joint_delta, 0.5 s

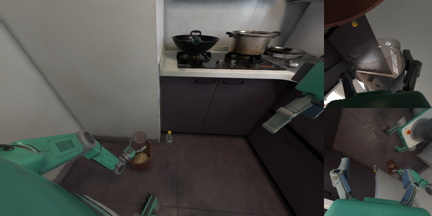R joints 139 33 63 113 -52 -79 25, 399 -168 916, 0 0 -100, -67 74 0, 116. L joints 39 33 52 54 116 -79 156, 484 392 350, 99 -14 -3, 15 97 21, 106. Torso joints 95. Base. Head 24 40. Camera 120 36 1108, 70 31 -65, 41 -91 0

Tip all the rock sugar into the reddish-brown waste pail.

L531503465556534476256491 B500500500
